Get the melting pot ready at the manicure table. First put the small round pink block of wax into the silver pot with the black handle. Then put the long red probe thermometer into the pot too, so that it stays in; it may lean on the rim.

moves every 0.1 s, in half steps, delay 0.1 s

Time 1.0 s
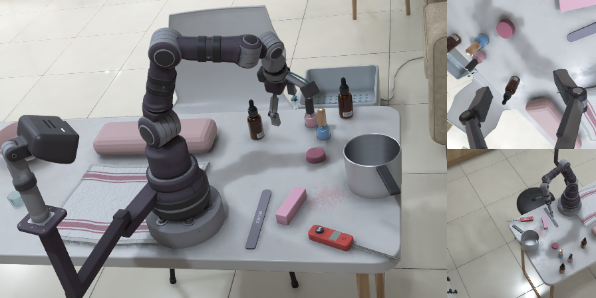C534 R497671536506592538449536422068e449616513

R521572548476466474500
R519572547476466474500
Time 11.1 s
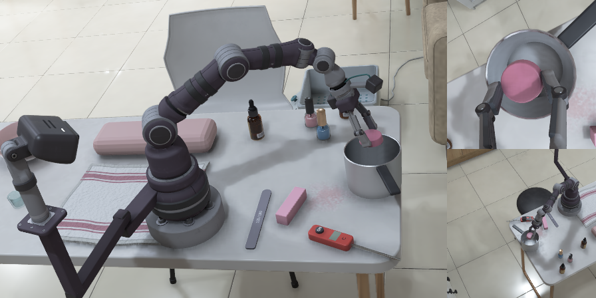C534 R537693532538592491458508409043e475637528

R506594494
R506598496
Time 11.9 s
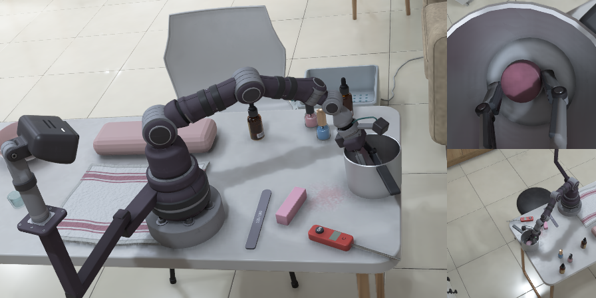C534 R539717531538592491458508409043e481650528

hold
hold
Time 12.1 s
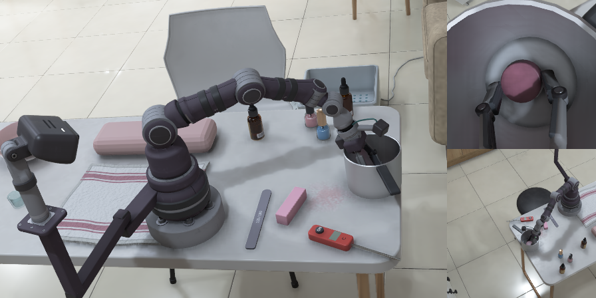C534 R539717531538592491458508409043e481651528

hold
R500500500498500500510
R500500500498500500509
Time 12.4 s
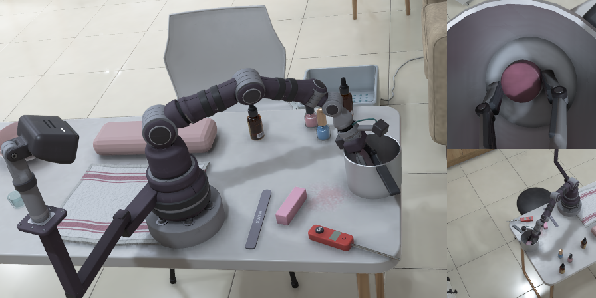C534 R539717531538592491458508409043e481651528

hold
hold
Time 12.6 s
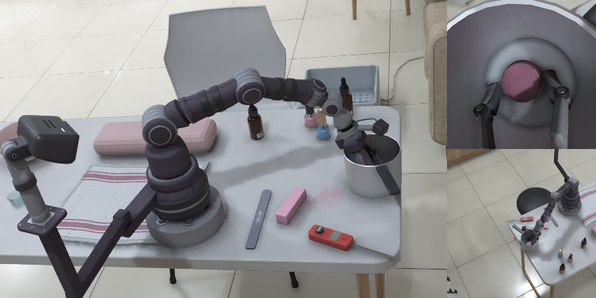C534 R539717531538592490458508409050e481651528

hold
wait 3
R500488498
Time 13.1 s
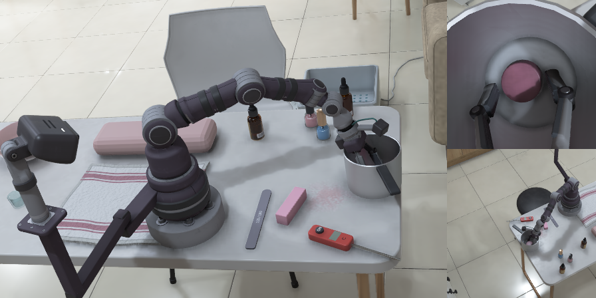C534 R539717531538592490458508409053e481651528

R498472498502500502500
R496440498
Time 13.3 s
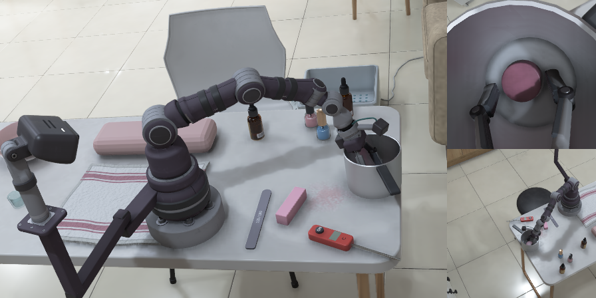C534 R539716531538592490458508409053e481651528

R494412498
R490388497500502500500
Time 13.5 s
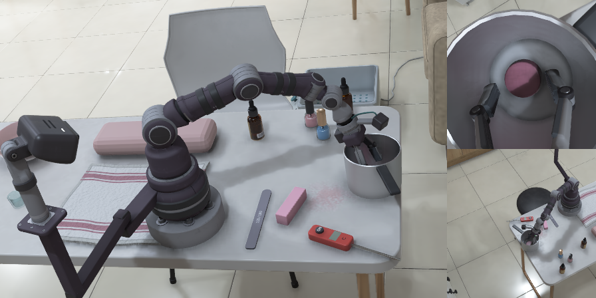C534 R539709531538592491458508409053e479646527

R483380489500504500500
R459406461500508500500
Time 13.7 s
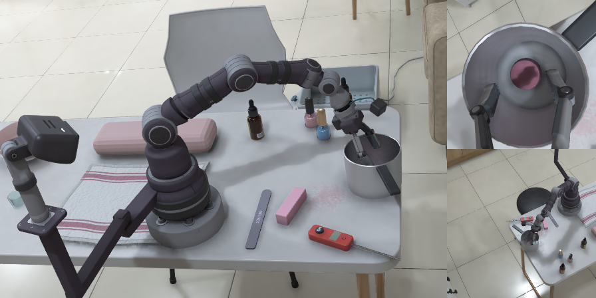C534 R538702531538592491458508410053e478643527

R434442431500512502500
R416484408500514504500
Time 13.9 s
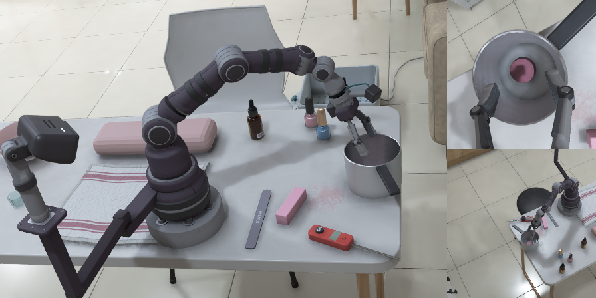C534 R535694528537592490456508411053e475636526

R409512400500514504500e444446434
R407532397500514504500
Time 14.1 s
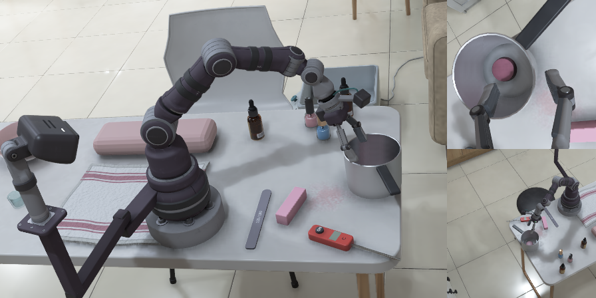C534 R528693520536593489453508412053e470629521

R407544399500514504500
R412550404502514504500
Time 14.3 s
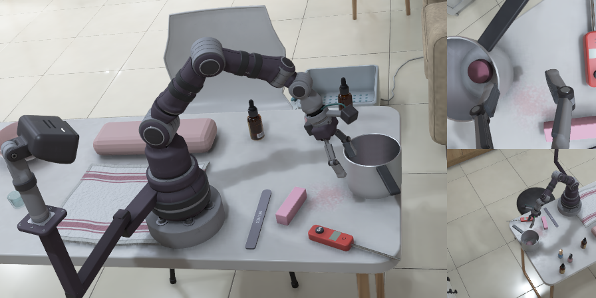C534 R520695512535593487449508414053e466626515

R420554412502514504500
R431552425502512504500
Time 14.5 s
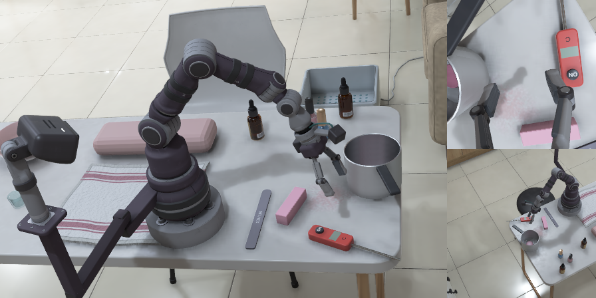C534 R513700504534593487446507416053e463624511

R444546440500510504500
R461534457500508502500
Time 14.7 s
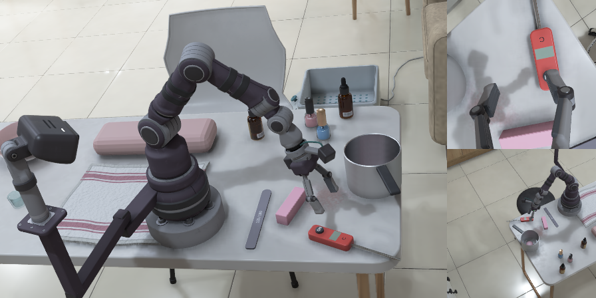C534 R507705496532594486443507418053e461624507

R474524472
R487514485
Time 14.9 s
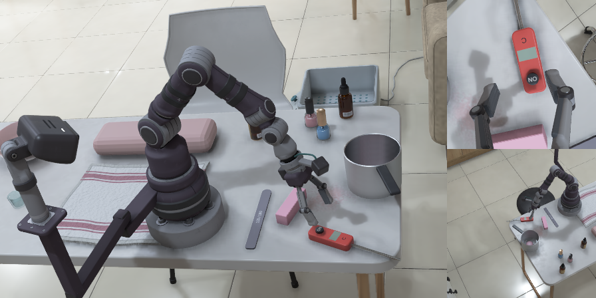C534 R505707494532594485441507419053e461625506

hold
R498502498
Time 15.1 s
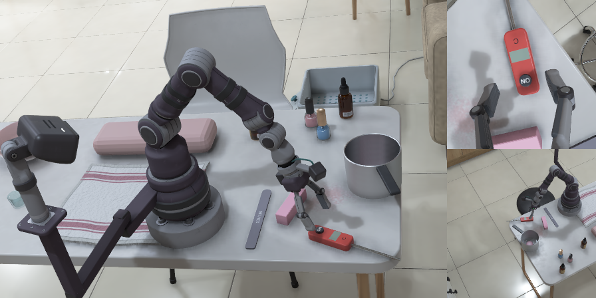C534 R504708493531594485441507420053e461625505

hold
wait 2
R502514498
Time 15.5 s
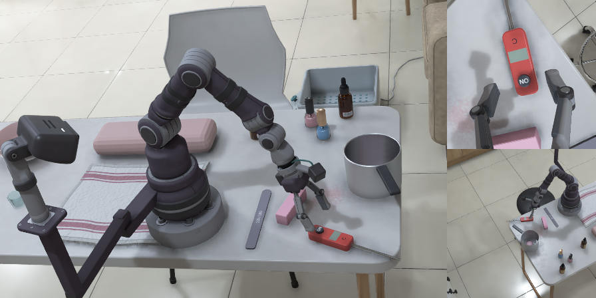C534 R503708493531594485441507420053e461625505

R506528498
R508544497
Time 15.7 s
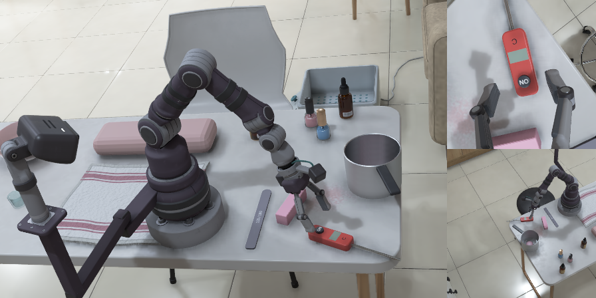C534 R504710492531594485441507420053e462626504

R508554497
R506550496
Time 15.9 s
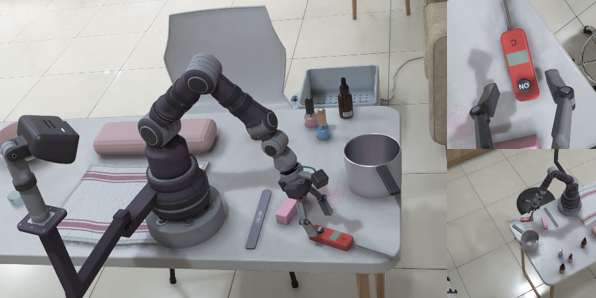C534 R504713492531594485441507420053e463628504

R504540496500502500500
hold
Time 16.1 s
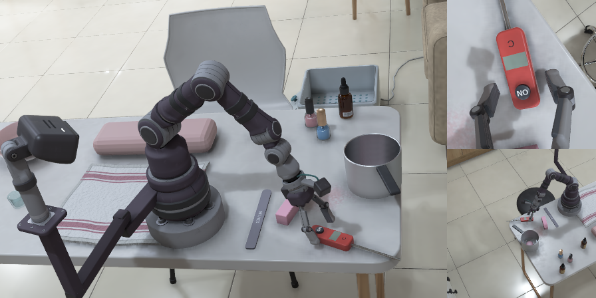C534 R505717492531594485441507420053e466631502

hold
hold
